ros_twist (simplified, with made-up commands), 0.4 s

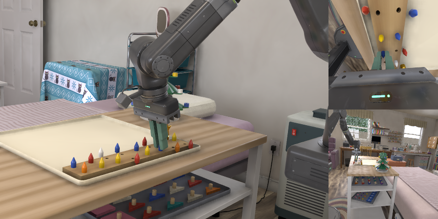R 375 355 836, 1 -25 -97, 100 6 0, 9. Base. Camera -381 1074 1158, 70 -67 -22, -68 -73 6

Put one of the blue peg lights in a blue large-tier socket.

twist: {linear: {x: 0.092, y: -0.044, z: 0.115}, angular: {x: 0.00, y: 0.00, z: -0.17}}
gripper: {position: 0.007}
cmd_vel: {linear: {x: 0.000, y: 0.000}, angular: {z: 0.000}}
